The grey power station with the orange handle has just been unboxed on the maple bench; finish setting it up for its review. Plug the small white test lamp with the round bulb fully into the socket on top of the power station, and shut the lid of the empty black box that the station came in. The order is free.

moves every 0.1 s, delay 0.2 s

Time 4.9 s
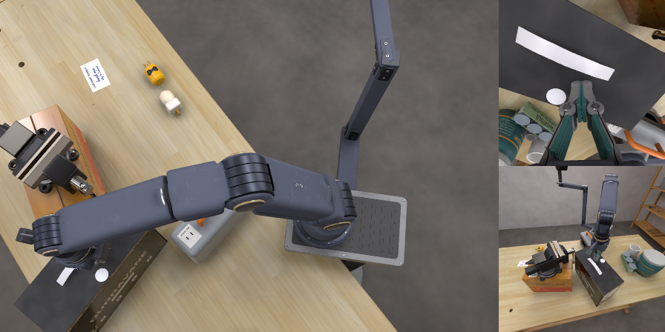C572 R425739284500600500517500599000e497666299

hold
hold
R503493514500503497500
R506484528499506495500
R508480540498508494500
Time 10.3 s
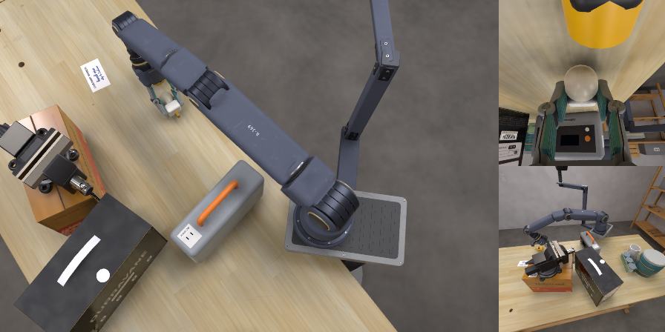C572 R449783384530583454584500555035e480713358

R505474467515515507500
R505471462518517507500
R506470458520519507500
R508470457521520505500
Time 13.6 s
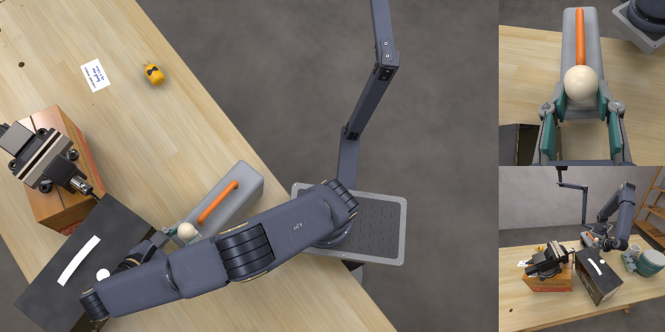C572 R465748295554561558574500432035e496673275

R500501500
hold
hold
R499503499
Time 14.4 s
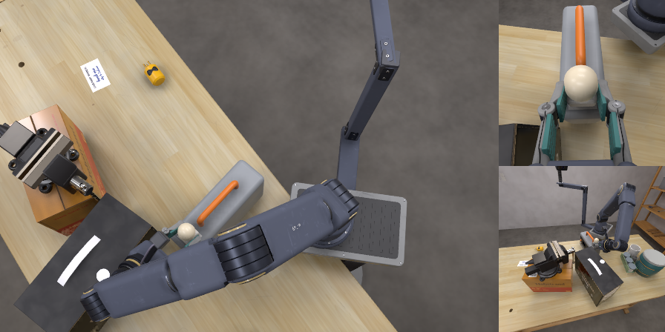C572 R465749295554560559574500432035e495674275

R500509499
R500510500
R500511500
hold
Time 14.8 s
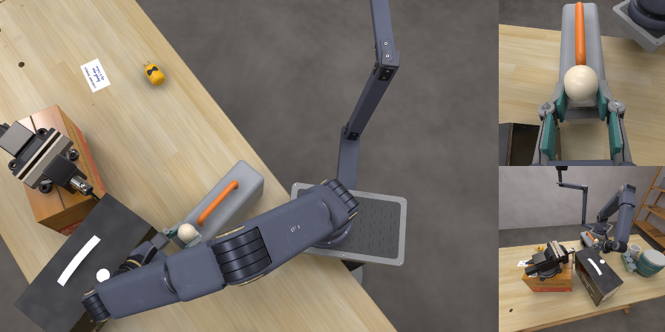C572 R465751295554560559574500432035e495675274

hold
R500503499
R500499500
R500498500
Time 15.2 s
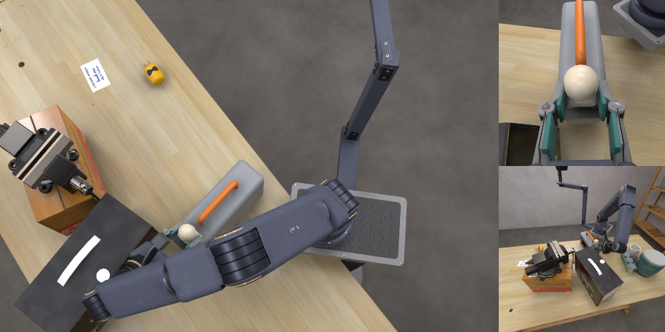C572 R465752295554560559574500432035e494675274

hold
hold
R500498499500500500515
hold
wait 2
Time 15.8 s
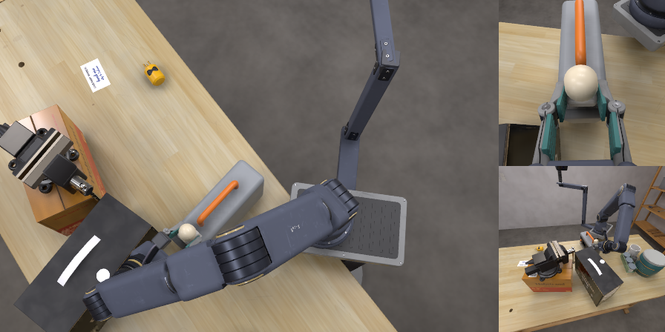C572 R465752295554561558574500432035e495674275

hold
hold
hold
hold
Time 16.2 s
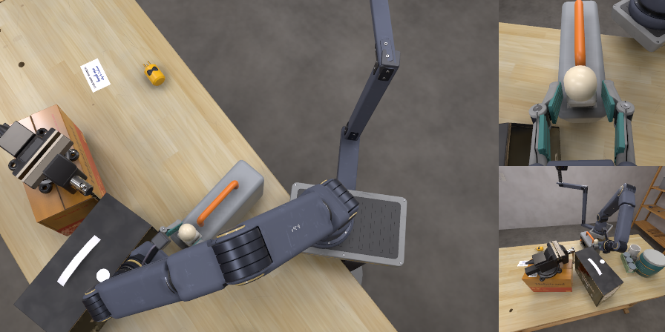C572 R465751295554561558574500432050e495674275

R497494498
R494482493
R490471489500500500508
R488464487
R488461486500500500523
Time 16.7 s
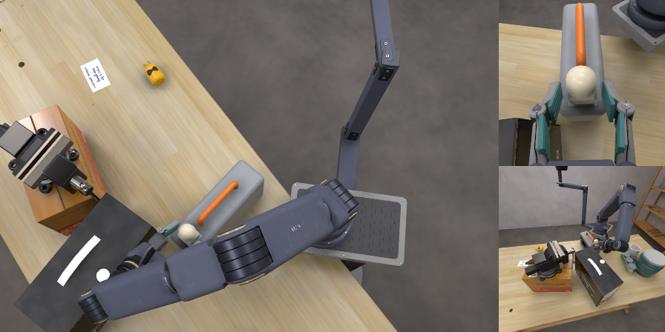C572 R464747293554561558574500432050e496674275

R488462487
R490471490501501499530e501507487
R494481494501501499500e507513470
R497487495500499500500e512515464
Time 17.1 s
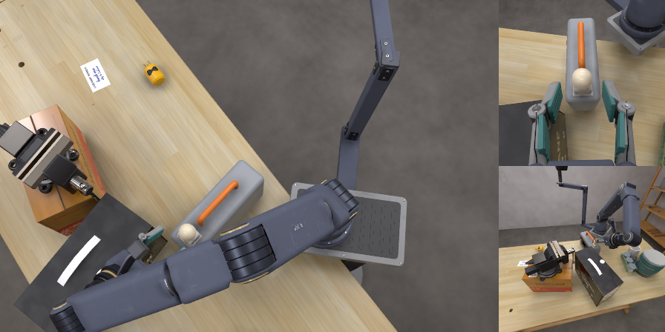C572 R459731287553562558574500433053e496673275

R499491497500498501500e511511474
R500496499e505505488
hold
R500500500
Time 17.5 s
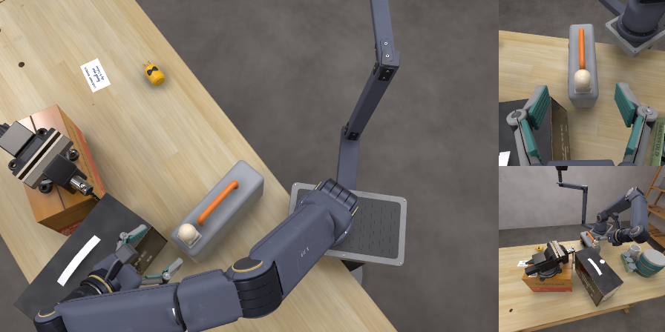C572 R457725285553562558574500433080e500678263

hold
hold
hold
hold
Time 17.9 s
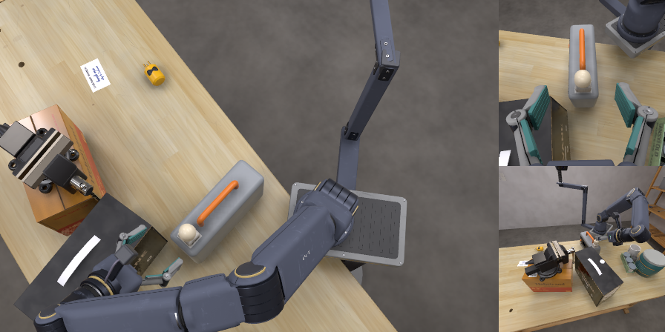C572 R457724285552562559574501433080e500679262

hold
hold
hold
hold
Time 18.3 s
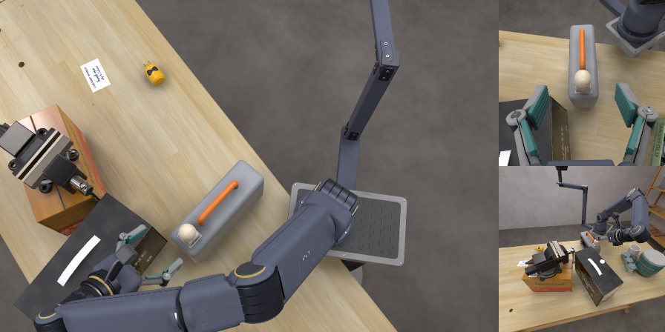C572 R457725285553562559574501433080e500679262

done
